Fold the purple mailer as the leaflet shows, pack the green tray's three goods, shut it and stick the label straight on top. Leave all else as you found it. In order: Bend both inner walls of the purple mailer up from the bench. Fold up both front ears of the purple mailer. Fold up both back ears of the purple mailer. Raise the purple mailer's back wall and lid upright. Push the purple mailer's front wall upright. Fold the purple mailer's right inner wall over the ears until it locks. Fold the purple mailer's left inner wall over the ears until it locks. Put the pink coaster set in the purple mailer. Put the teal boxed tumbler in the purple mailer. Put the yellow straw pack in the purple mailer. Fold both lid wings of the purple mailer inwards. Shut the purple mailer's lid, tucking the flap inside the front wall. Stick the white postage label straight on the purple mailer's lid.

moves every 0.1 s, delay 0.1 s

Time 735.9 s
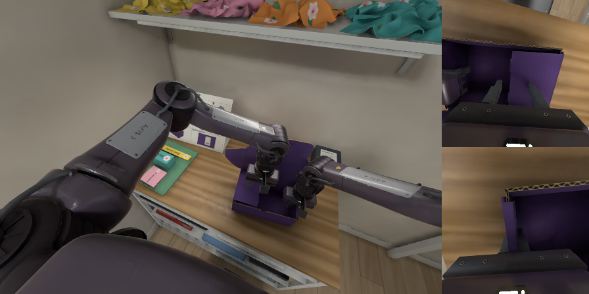C547 R580678327500600500404500528009e604564272 L541660339499600500404499528056e476557335

L480524505501500503461e493519500
L479522505501500504466e492523499
L480518505501500504500e494518499
L481515505501500504500
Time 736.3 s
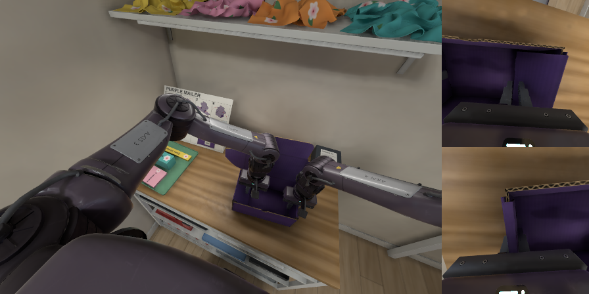C547 R580678327500600500404500528009e604564272 L534670341495600501404495528005e474564335

L484512504501500503500
L485509504501500502500
L485509504
L485510504500500501500
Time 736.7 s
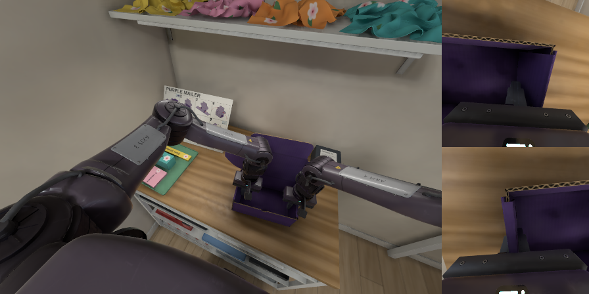C547 R579678327500600500404500528009e604564272 L528674343491600503405491529000e471566336

L489510503e496511499
L492509502e498513498
L494510501
L494511501
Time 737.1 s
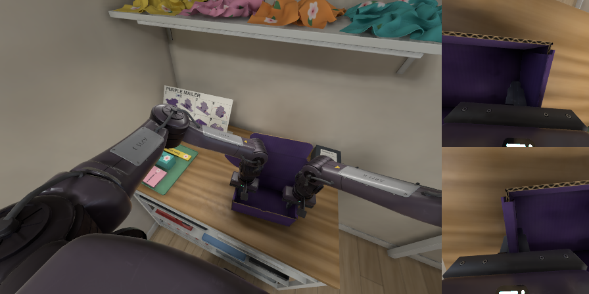C547 R579678327500600500404500528009e604564272 L525678343490600502405490529000e469570335

L494513501500500501500
L494515501
L495514500
L495513500
